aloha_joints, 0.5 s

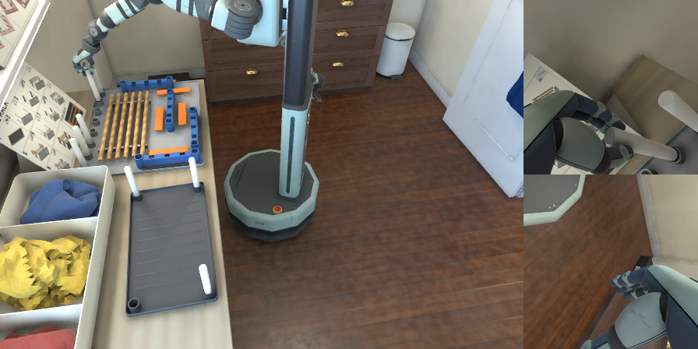R joints -10 3 4 29 35 63 6, -96 -347 558, -15 -52 -84, 96 12 -25, 81, tips 13 -10 103, 18 89 104, 3 90 105, -11 90 102. L joints 108 -4 -8 56 8 -19 23, 703 258 984, -1 0 -100, -91 -41 1, 14, tips 12 -24 104, 20 -50 105, 6 -50 105, -8 -34 49. Torso joints 824. Base. Camera -311 1388 1854, 17 -65 -74, -97 -25 0
[1.879, -0.061, -0.146, 0.979, 0.132, -0.324, 0.400, 0.17, 0.012, -0.024, 0.104, 0.020, -0.050, 0.105, 0.006, -0.050, 0.105, -0.008, -0.034, 0.049, -0.171, 0.058, 0.062, 0.498, 0.619, 1.104, 0.099, 1.00, 0.013, -0.010, 0.103, 0.018, 0.089, 0.104, 0.003, 0.090, 0.105, -0.011, 0.090, 0.102, 0.824, 0.000, 0.000, 0.000]

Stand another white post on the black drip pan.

[2.167, -0.020, -0.167, 1.324, 0.097, -0.254, 0.353, 0.00, 0.014, -0.033, 0.102, 0.019, -0.045, 0.104, 0.005, -0.047, 0.104, -0.008, -0.035, 0.048, -0.172, 0.058, 0.063, 0.497, 0.619, 1.104, 0.098, 1.00, 0.013, -0.010, 0.103, 0.018, 0.089, 0.104, 0.003, 0.090, 0.105, -0.011, 0.090, 0.102, 0.824, 0.000, 0.000, 0.000]
